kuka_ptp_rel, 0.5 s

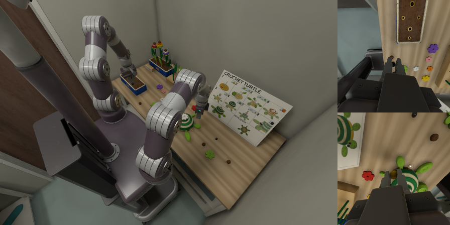R joints -18 31 39 72 0 37 75, 481 -50 98, 2 0 -100, -84 -55 -1, 21. L joints 44 9 30 110 -4 28 37, 296 429 176, 2 6 -100, 98 -21 0, 13. Torso joints 753. Base. Camera -7 -387 876, 36 49 -79, 77 -64 -4

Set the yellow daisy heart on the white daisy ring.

R: PTP_REL {A1 -8.04, A2 -8.89, A3 1.64, A4 7.68, A5 0.08, A6 -0.27, A7 -2.05}
R: GRIP(0.4)
L: PTP_REL {A1 -0.10, A2 0.10, A3 -0.02, A4 -0.11, A5 -0.06, A6 0.05, A7 0.16}
L: GRIP(0.0)
